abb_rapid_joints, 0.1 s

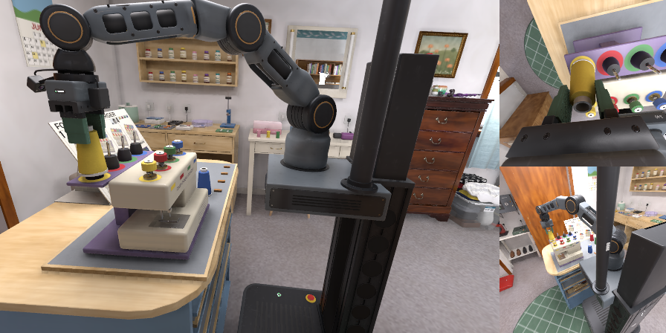R joints -33 46 57 -1 77 30, 550 295 289, 0 0 -100, 6 -100 0, 39. Torso joints 579. Base. Camera 179 744 406, 8 -94 -33, -99 -10 5
MoveAbsJ [-33.4,46.4,57.5,-1.1,76.9,30.3], vmax, fine, tool0;
g_MoveTo 39.1;
Set_torso [578.6];
Set_base [0.0,0.0,0.0];

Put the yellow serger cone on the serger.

MoveAbsJ [-33.4,46.3,58.3,-1.1,76.1,30.3], vmax, fine, tool0;
g_MoveTo 27.1;
